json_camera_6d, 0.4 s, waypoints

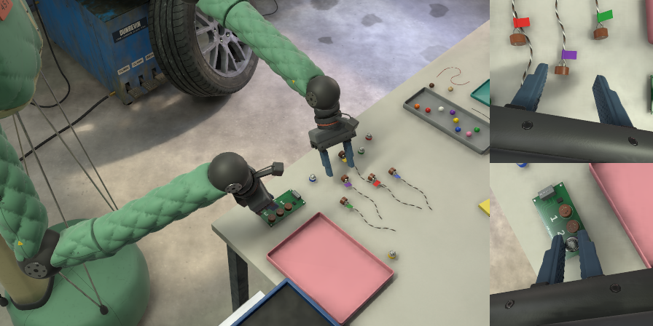R 64 95 1323, 47 36 80, 41 72 -56, 17. L 251 11 1428, 27 89 36, -90 37 -25, 55. Camera 1141, -2 -66 -75
{"right": {"position": [0.064, 0.095, 1.323], "rotation": [0.780, -0.596, -0.190, 0.411, 0.717, -0.562], "gripper": 0.017}, "left": {"position": [0.251, 0.011, 1.428], "rotation": [0.352, 0.252, -0.901, -0.896, 0.370, -0.247], "gripper": 0.055}}

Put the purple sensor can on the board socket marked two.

{"right": {"position": [0.064, 0.096, 1.323], "rotation": [0.780, -0.596, -0.190, 0.412, 0.718, -0.561], "gripper": 0.000}, "left": {"position": [0.216, 0.010, 1.400], "rotation": [-0.001, 0.325, -0.946, -0.999, 0.049, 0.018], "gripper": 0.070}}
